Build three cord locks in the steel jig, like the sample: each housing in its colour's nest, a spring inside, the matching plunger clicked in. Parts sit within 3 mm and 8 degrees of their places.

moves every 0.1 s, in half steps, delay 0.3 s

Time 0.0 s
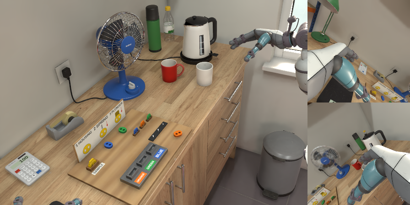C537 R575658537412544481480503598119t521486652i530630654m506630655e666740498 L423660363504538593600498497119t521513652i530370654m506370654e492739272

hold
R500496500 L500496500
R502488499e500490500 L502486499e502486496
R502476499e500478500 L502474499e504472492
R502464499e502466499 L503462498e506460491
R502456499e503458500 L502456499e505452494
R502446499e502448503 L500446500e502444496
R500442500500500500500e502444506 L500440500e500440497
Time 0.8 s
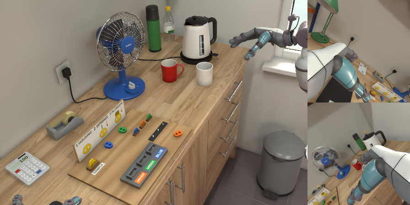C537 R575655537412544481480503598119t521486652i530630654m506630655e666738498 L423657363504537593600498497119t521513652i530370654m506370654e492736272

R500444500e501446504 L500444500e500444497
R500450500e501452502 L500450500501500502500e503450498
R500454500e500456500 L500454500e505454496
R500454500e500456500 L500454500e503452498
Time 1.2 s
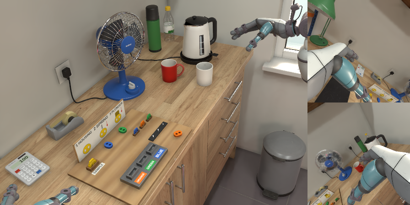C537 R575645536412544481480502598119t521486652i530630654m506630655e666728499 L424647362504537593600498496119t521513652i530370654m506370654e492726271

R500456500e499458498 L500454500e503452498
R500454500501500502500e499458498 L500454500e504452499
R500454500e499456498 L500454500e503450498
R501452502e498454501 L500452500e502450499
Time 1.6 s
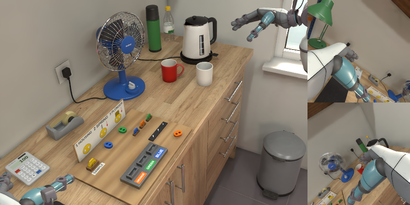C537 R575635536412544481480502598119t521486652i530630654m506630655e666718499 L424637362504537593600499496119t521513652i530370654m506370654e493716270

R501456502e498456501 L500456500e504452499
R500454500e498454501 L500454500e503450500
R499454498e498454501 L500454500e504450499
R500454500e497454500 L500454500e504452499
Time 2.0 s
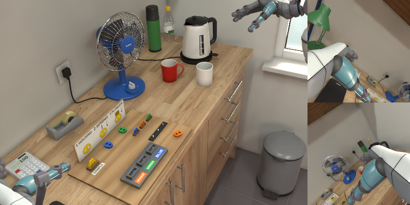C537 R575625536412544481480502598119t521486652i530630654m506630655e666710499 L424627362504537593600499496119t521513652i530370654m506370654e493706270

R500456500e497456500 L500456500e506452498
R500458500e498458497 L500458500e508452497
R500458500e498458497 L500458500e509452498
R500460500e496458495 L500460500e512452499
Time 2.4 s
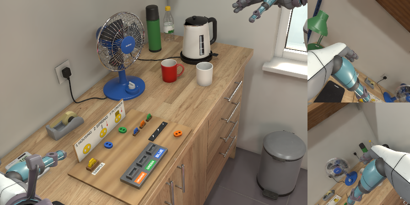C537 R575616536412544481480502598119t521486652i530630654m506630655e666700499 L424618362504537593600499496119t521513652i530370654m506370654e494696270

R498466501499500498500e497462492 L498468501e515456496
R498478501e497472490 L498480501e516466495
R496492501e497486492 L497496500499500498500e512482496
R496502501 L497506500
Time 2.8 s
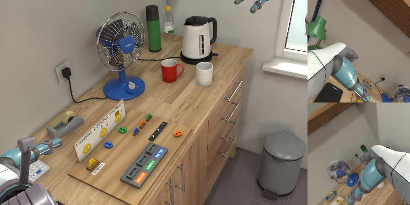C537 R575607536412543481480502598119t521486652i530630654m506630655e665692499 L424609362504537593600499496119t521513652i530370654m506370654e496687269

hold
hold
L501494502
hold
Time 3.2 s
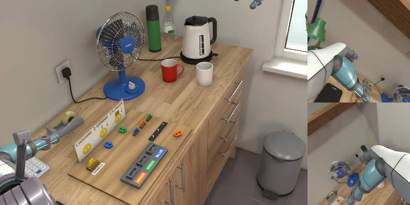C537 R575605537412544481480503598119t521486652i530630654m506630655e665689497 L423608362504537593600498496119t521513652i530370654m506370654e499682268

hold
Ri499500500m500492500
Ri496500500m500468494
Ri493500499m501438471
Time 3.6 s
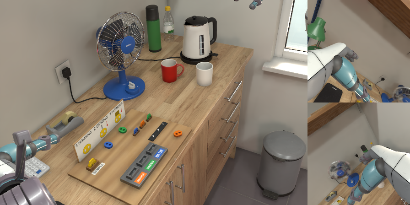C537 R575605537412544481480503598119t521486652i530630654m506630655e665689497 L423608363504537593600498496119t521513652i530370654m506370654e498682269

Ri493500499m502436445
hold
hold
Rm501497491
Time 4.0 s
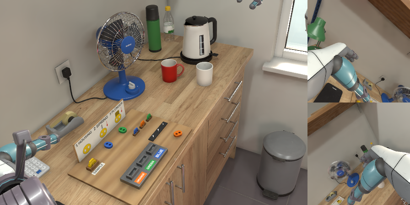C537 R575605537412544481480503598105t521486652i526629653m506595647e665689497 L423608363504537593600498496119t521513652i530370654m506370654e498682269

Rm501499493
hold
hold
R491502494505496496500t500503501i500490502
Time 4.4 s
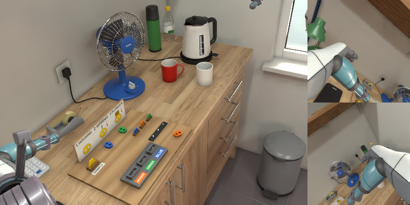C537 R575605537412544481480503598085t521486652i522629653m508555599e665689497 L423608363504537593600499496119t521513652i530370654m506370654e498682269

R480508487511490494500t500506501i500487502
R469522479517484492500t500509501i500485501
R459536473521480491500t500510500i500488500
R451550469526474491500t500510500i500490500
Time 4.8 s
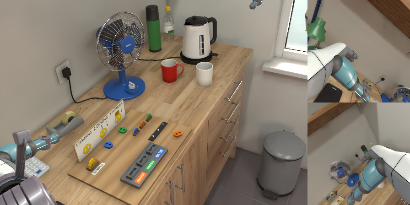C537 R574605536413545481479502598084t521487652i522627653m509554593e665688497 L423608363504537593600499496119t521513652i530370654m506370654e498682269

R445560464531468488500t500510500i500490497
R440570461535466486500t500511500i501489491
R434574457536464485500t500511500i502490486
R433576456538462484500t500510495i502491484
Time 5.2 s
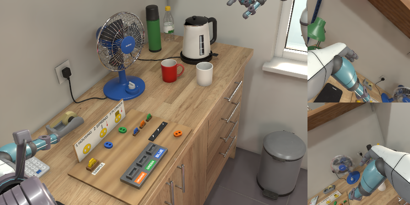C537 R567612531419553476466490594063t522499653i522609654m509554593e665691496 L423608363504537593600499496119t521513652i530370654m506370654e498682269

R433578456538460484500t501511487i501497492
R433580456538460484500t502510484i501496495
R433582456539462485500
R435580454539462485500t501504491
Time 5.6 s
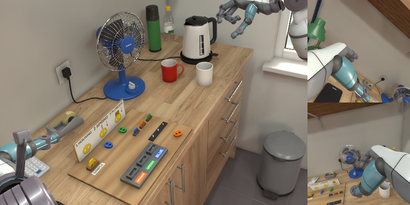C537 R553629522434570473440472574040t522514651i524593638m509554593e666695493 L423607363504537593600499496119t521513652i530370654m506370654e498682269

R435580454539462485500t500501500
R435580454538462484500t500507499i501494498m500500497e490484513
R435584454538462484500t500502498i500501500m500500499
R435584454539462485500t500502499i500499500
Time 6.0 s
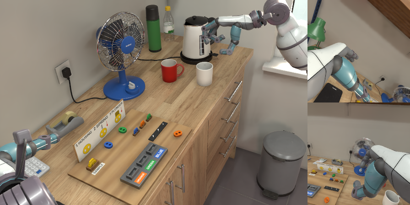C537 R542644514448582477421464550030t524522636i525591635m509554593e666694493 L423608363504538593600499496119t521513652i530370654m506370654e498682269

R435584454539462485500t500499498i499503501m500500501
R436584453538462484500m500500501
R438584452538462484500e457478520
R438586452538462484500i500501500e448492515
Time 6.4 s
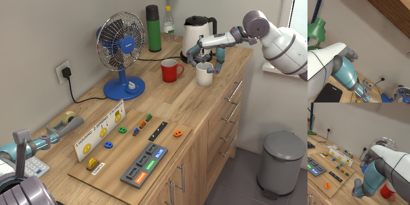C537 R530661506462592489408465518026t524526634i525590635m509554592e664690496 L423607363504538593600499496119t521513652i530370654m506370654e498682268

R439586453537462486500e440502508
R444582460535464486500e440506503
R451576462533466487500
R461566469529472488500
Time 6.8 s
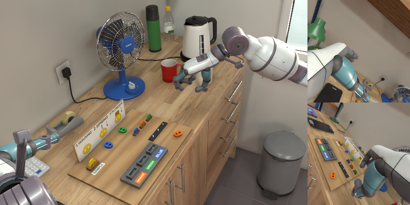C537 R516681496476597509404478481027t524526633i525591635m509554593e653685501 L423608363504538593600499496119t521513652i530370654m506370654e498682268

R471556475523478490500
R483542485514486495500
R492534493506492498500
R500520500
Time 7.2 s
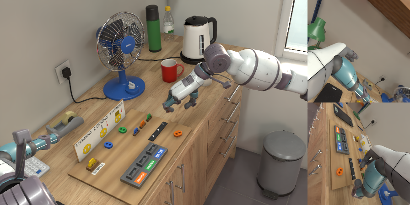C537 R508695490481595523409492459027t524526633i525591635m509554593e644687501 L423608363504538593600499496119t521513652i530370654m506370654e498682268

hold
hold
hold
hold
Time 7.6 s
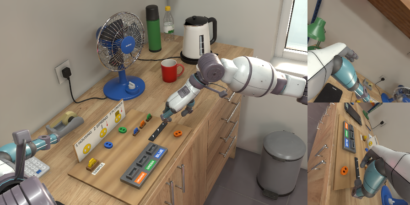C537 R506702489482594528412497452027t524526633i525591635m509554593e642689500 L423607363504537593600499496119t521513652i530370654m506370654e498682268

R504502495501502502500
R506510488
R509526483500506500500
R511540481502506499500
R508542484502506499500
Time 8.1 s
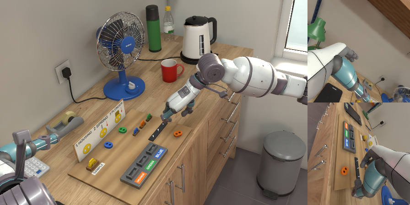C537 R506702488481594528412497452027t524526633i525591635m509554593e642689500 L423607363504537593600499496119t521513652i530370654m506370654e498682268

R504536492
R500520497
hold
hold
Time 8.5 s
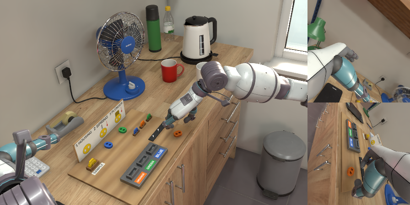C537 R508708485483594530410497456027t524526633i525591635m509554593e645691498 L423607363504537593600499496119t521513652i530370654m506370654e498682269

hold
R499502498
R498504494
R496506491498498501500
R496506491
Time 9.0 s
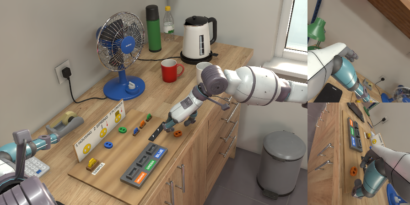C537 R508711485483594530410497456027t524526633i525591635m509554593e646692498 L423607363504537593600499496119t521513652i530370654m506370654e498682268

R496508491
R497508490
R498508491501498502500
R499508496
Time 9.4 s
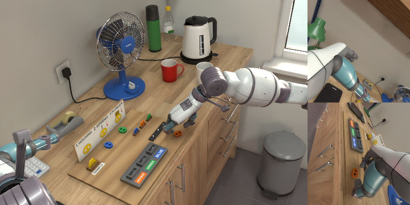C537 R507712483482594529411497455027t524526633i525591635m509554593e645693497 L423607363504537593600499496119t521513652i530370654m506370654e498682268

R499508498
R500508500
R500510500
R500510500
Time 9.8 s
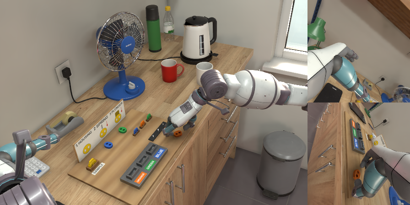C537 R507714481481594530411496454027t524526633i525591635m509554593e645694496 L423607363504537593600499496119t521513652i530370654m506370654e498682269

R500510500
R500510500
R500512500
R500512500
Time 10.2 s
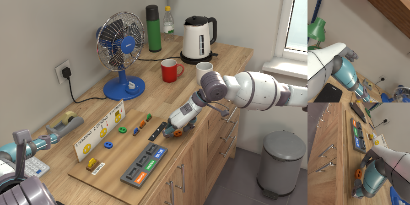C537 R506715481481594529411496454027t524526633i525591635m509554593e646695496 L423607363504537593600499496119t521513652i530370654m506370654e498682268

R500510500
R500500500
Rt501499501
hold
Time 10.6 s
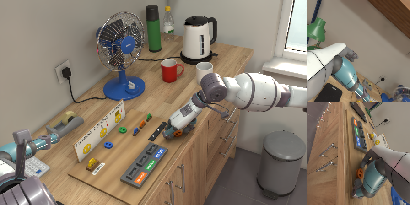C537 R506717482481594530411496455027t523526633i525591635m509554593e646695495 L423607363504537593600499496119t521513652i530370654m506370654e498682269

hold
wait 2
R498502501499500498500
R497502502t500502500i500498500
R497502502t500505500i500495500
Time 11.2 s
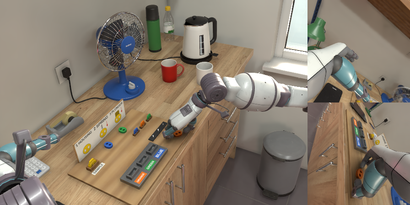C537 R506717481481594529411496454027t524525633i525591635m509554593e646695496 L423607363504537593600499496119t521513652i530370654m506370654e498682268

hold
Rt500504500i500495500
Ri500495500
Rt500502500
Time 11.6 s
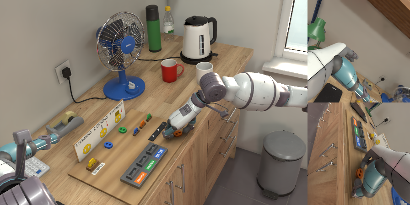C537 R506717482482594529411497455025t524527633i525589635m509554593e645695496 L423607363504537593600499496119t521513652i530370654m506370654e498682269

Rt500502500i500495500
Rt500498500i500499500
Rt500499500m500500498
Rm500500497
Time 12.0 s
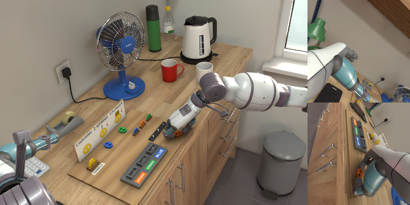C537 R506717482482594529411497455018t524531633i525584635m509554593e645695496 L423607363504537593600499496119t521513652i530370654m506370654e498682268

Rt500502500i500498500m500500496
Rm500500496
hold
hold
R500490500498502501500
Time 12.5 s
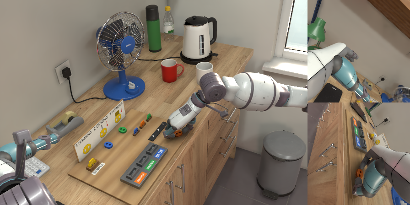C537 R506717482482594529411497455018t524530633i526583635m509554590e645695496 L423607363504537593600499496119t521513652i530370654m506370654e498682269

R499478498495506504500
R494472495490514510500
R490474490485524517500t500502499i500498499m500500499
R485478484480534523500
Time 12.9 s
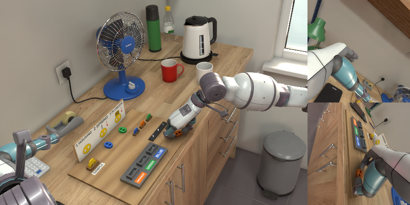C537 R506716482482594529411496455017t524531633i526583635m509554587e645695496 L423607363504537593600499496119t521513652i530370654m506370654e498682268

R480478477475540527500
R477482473470544530500
R473482468470548533500e491602403
R472484466470550533500e480614382
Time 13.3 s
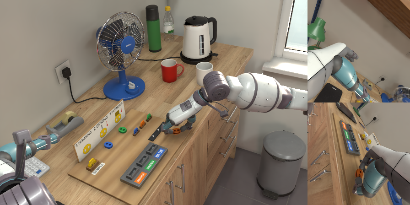C537 R504711480476594523406483470016t524532633i526583635m509554587e647700492 L423607363504537593600499496119t521513652i530370654m506370654e498682269

R470484465471552535500
R470486465471550535500
R472488463472550532500e460590352
R470488465472550532500e464564381
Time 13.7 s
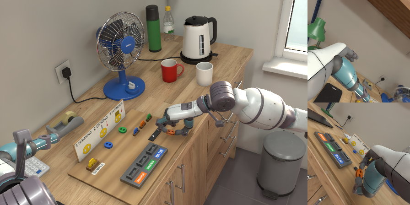C537 R498707473461591512408460506016t524532633i526583635m509554586e645718475 L423607363504537593600499496119t521513652i530370654m506370654e498682268

R469492463470552533500e467546404
R468492462470552533500e466536416
R467490457471550535500e457528417
R466488456471550535500e450522422
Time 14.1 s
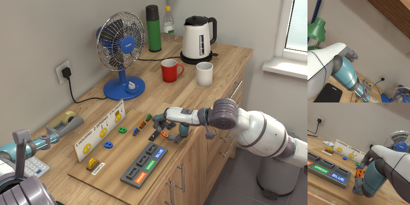C537 R492704466445583509428447545016t524532633i526583635m509554586e638735449 L423607363504537593600499496119t521513652i530370654m506370654e498682268

R466492456470552533500e444516430
R464490457470552533500e433506443
R464494457470552533500e427498458
R464496457470550533500e418492469
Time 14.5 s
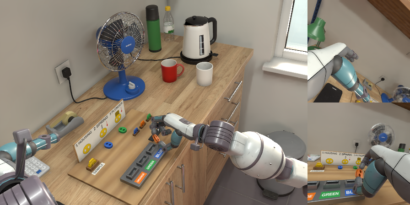C537 R484701458429569515466448579016t524532633i526583635m509554586e627742430 L423608363504538593600498496119t521513652i530370654m506370654e498682269

R463496455469550532500e409484479
R463496455469550532500e401476490
R463498458470548530500e401474475
R466502463472544526500e413480446
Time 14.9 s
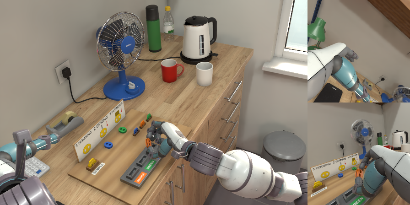C537 R478699452422558526502462592016t524532633i526583635m509554586e616742424 L423607363504537593600499496119t521513652i530370654m506370654e498682268

R470506465477538523500e428486422
R479510473481530517500e448490432
R488516484487522513500e467492467
R494512495492512506500e482492496
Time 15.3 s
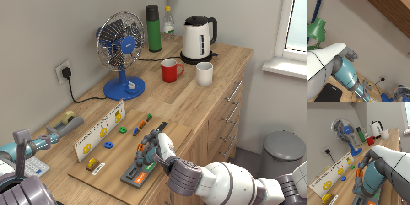C537 R471699445422547540538486591016t524532633i526583635m509554586e599738418 L423608363504538593600499496119t521513652i530370654m506370654e498682268

R497506500
hold
hold
hold
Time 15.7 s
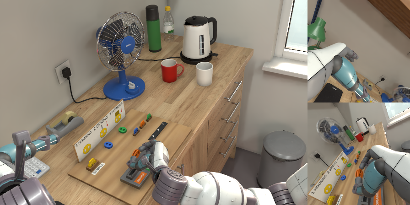C537 R468701441424543548553499585016t524532633i526583635m509554586e591736410 L423607362504537593600499496119t521513652i530370654m506370654e498682268

hold
R496504488
R493508475
R487514460e489496499
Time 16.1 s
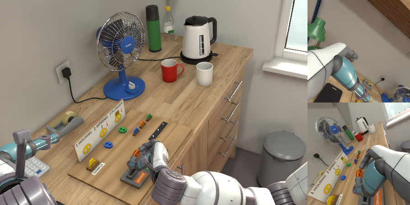C537 R468701441424544548553500584016t524532633i526583635m509554586e591736410 L423607363504537593600499496119t521513652i530370654m506370654e498682268

R485516454e484490515
R487514460e484492512
R490510470e490496497
R495506484
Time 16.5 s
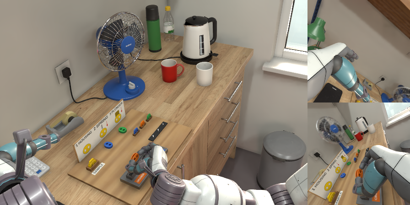C537 R467702437424544548553500584016t524532633i526583635m509554586e590736408 L423607363504537593600499496119t521513652i530370654m506370654e498682269

hold
hold
hold
hold
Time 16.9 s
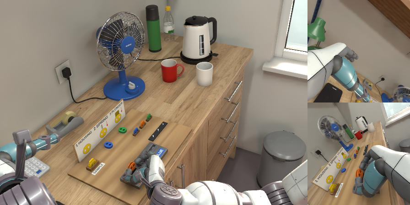C537 R464705430424544548554499584016t524532633i526583635m509554586e587734409 L423607363504537593600499496119t521513652i530370654m506370654e498682269

R500504500
R500508500
R500512500
R500510500
R500510500500498500500
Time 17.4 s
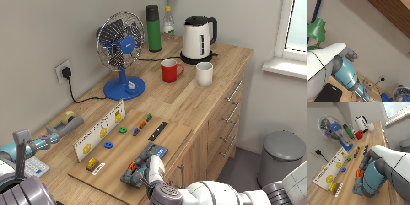C537 R464705430424544548553500585016t524532633i526583635m509554586e587734409 L423607363504537593600499496119t521513652i530370654m506370654e498682269

R500508500
R502506499
R502506499
hold
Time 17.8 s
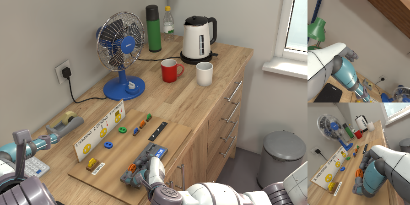C537 R464707430424544548553500585016t524532633i526583635m509554586e588735409 L423607363504537593600499496119t521513652i530370654m506370654e498682269

hold
hold
hold
Rt501500500i500499500
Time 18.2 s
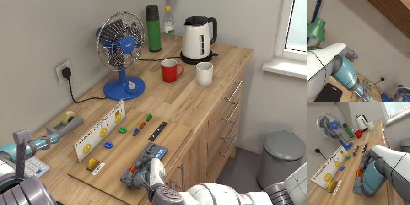C537 R465708430424544547553500585016t524532633i526583635m509554586e589735409 L423607363504537593600499496119t521513652i530370654m506370654e498682269

Rt500499500i500501500
hold
Rt500499500i500501500
Rt500498500i500501500
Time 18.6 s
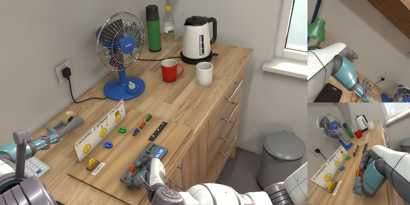C537 R465708430424544547553500585016t524532633i526583636m509554586e589735409 L423607363504537593600499496119t521513652i530370654m506370654e498682269

Rt500498500i500502500
hold
Ri500502500m500500503
Rm500500505
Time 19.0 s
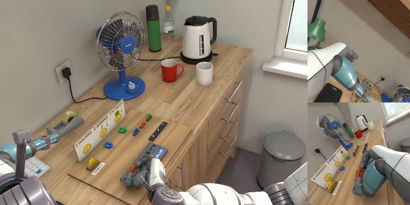C537 R465708430424544547553500585019t524530633i525585636m509554586e589735409 L423607363504537593600499496119t521513652i530370654m506370654e498682269

R502500499m500500505
R503498498
R506494495t500499500i500502499m500500502
R512488493t500496500i499504499
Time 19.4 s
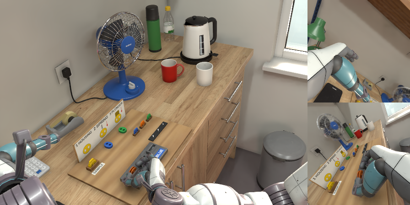C537 R465708430424544547553500585021t524529633i525587636m509554590e589735409 L423607363504537593600499496119t521513652i530370654m506370654e498682269

R514484492502498499500i499504500
R510478497508490494500
R504474505514478489500e515500549
R499468516519468483500e521498577
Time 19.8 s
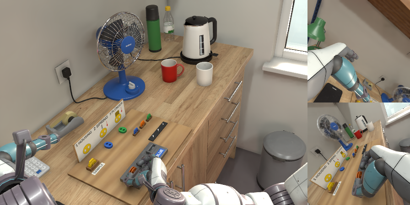C537 R466707429424544547553500585025t524527633i525589635m509554593e590736409 L423607363504537593600499496119t521513652i530370654m506370654e498682269

R497466525523462480500e528494592
R494466535526456478500e536488609
R491470544530450477500e542480627
R489474551532446476500e547470638
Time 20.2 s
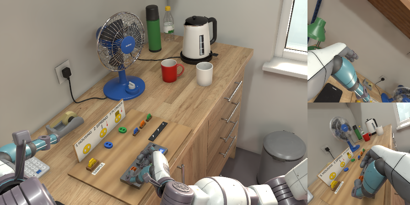C537 R467701430421547540538486592027t524525633i525591635m509554593e592736417 L423607363504537593600499496119t521513652i530370654m506370654e498682268

R490480556531446474500e550458643
R488484557531446474500e551442645
R487488558531446474500e551430645
R485492557531446474500e548418642
